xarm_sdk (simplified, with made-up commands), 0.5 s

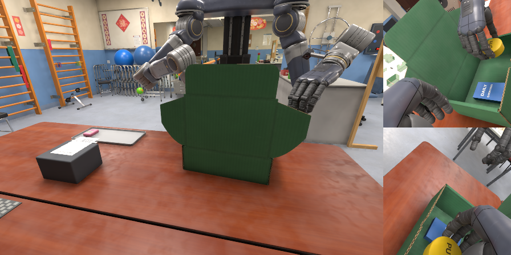R 444 -31 828, 0 0 -100, 8 100 0, 52, tips 14 12 124, 21 79 125, 4 79 126, -13 73 122, -27 75 109. L 439 207 892, 12 -14 -98, -64 75 -18, 42, tips 15 -18 125, 21 -75 125, 3 -75 125, -13 -76 122, -28 -78 110. Base. Camera 1011 24 1052, -90 -22 -38, -24 97 -2
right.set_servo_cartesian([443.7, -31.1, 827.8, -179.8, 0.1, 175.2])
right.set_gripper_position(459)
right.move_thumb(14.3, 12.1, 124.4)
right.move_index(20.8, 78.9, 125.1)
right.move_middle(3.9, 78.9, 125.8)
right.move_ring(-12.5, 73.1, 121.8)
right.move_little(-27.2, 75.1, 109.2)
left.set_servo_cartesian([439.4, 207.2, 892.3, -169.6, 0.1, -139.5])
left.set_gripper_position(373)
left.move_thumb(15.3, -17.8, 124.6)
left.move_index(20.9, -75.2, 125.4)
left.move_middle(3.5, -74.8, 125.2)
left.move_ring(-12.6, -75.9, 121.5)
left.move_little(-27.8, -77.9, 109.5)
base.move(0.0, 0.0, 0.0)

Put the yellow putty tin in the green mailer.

right.set_servo_cartesian([443.5, -30.7, 750.0, -179.9, 0.1, 175.2])
right.set_gripper_position(326)
right.move_thumb(15.3, 24.1, 123.4)
right.move_index(20.8, 76.9, 125.1)
right.move_middle(3.9, 67.9, 122.8)
right.move_ring(-12.5, 73.0, 121.8)
right.move_little(-27.1, 75.0, 109.2)
left.set_servo_cartesian([439.6, 207.1, 892.2, -169.7, 0.1, -139.5])
left.set_gripper_position(376)
left.move_thumb(14.8, -17.5, 123.8)
left.move_index(20.5, -75.4, 125.4)
left.move_middle(3.5, -74.7, 125.3)
left.move_ring(-12.6, -76.0, 121.2)
left.move_little(-27.8, -78.1, 109.5)
base.move(0.0, -0.1, 0.0)
